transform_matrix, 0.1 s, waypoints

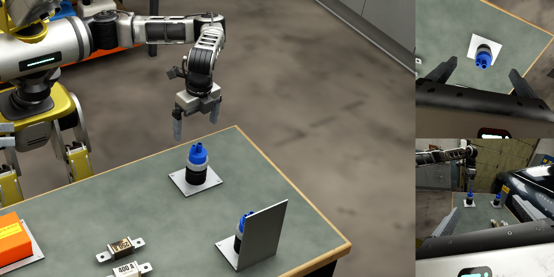R 403 -189 304, 33 94 -7, 87 -27 42, 110. L 452 281 181, 1 0 -100, -12 99 0, 110. Base. Camera 1586 -510 1349, -61 45 -66, 53 84 8
right matrix: -0.378 0.867 0.325 0.403 0.197 -0.268 0.943 -0.189 0.905 0.420 -0.070 0.304; gripper: 0.110
left matrix: -0.992 -0.123 0.007 0.452 -0.123 0.992 0.003 0.281 -0.008 0.002 -1.000 0.181; gripper: 0.110
base: 0.000 0.000 0.000

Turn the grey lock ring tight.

right matrix: -0.378 0.867 0.326 0.403 0.198 -0.268 0.943 -0.189 0.905 0.420 -0.070 0.304
left matrix: -0.992 -0.125 0.003 0.422 -0.125 0.992 0.006 0.277 -0.003 0.006 -1.000 0.201
